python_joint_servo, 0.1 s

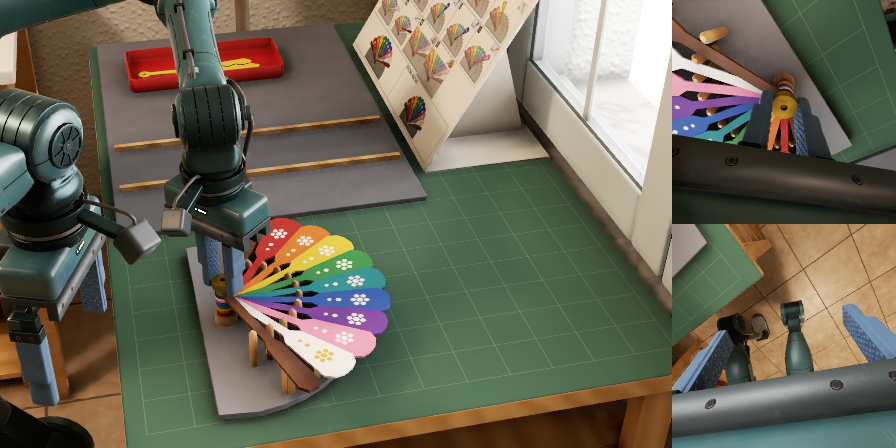R joints 108 45 -88 115 -72 98 -109, 386 -158 196, 0 0 -100, 0 -100 0, 110. L joints 101 31 -105 101 97 -80 -47, 450 103 73, 1 1 -100, -90 44 -1, 22. Torso joints 246. Base. Camera 715 -800 808, -12 81 -58, 99 15 0
right.servo_j([1.877, 0.782, -1.530, 2.003, -1.264, 1.708, -1.894])
right.gripper.move(0.110)
left.servo_j([1.763, 0.534, -1.827, 1.771, 1.690, -1.388, -0.818])
left.gripper.move(0.022)
torso.move(0.246)
base.move(0.000, 0.000, 0.000)

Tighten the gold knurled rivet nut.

right.servo_j([1.874, 0.783, -1.532, 2.005, -1.267, 1.705, -1.893])
left.servo_j([1.737, 0.539, -1.800, 1.767, 1.682, -1.406, -1.301])
left.gripper.move(0.000)
torso.move(0.247)
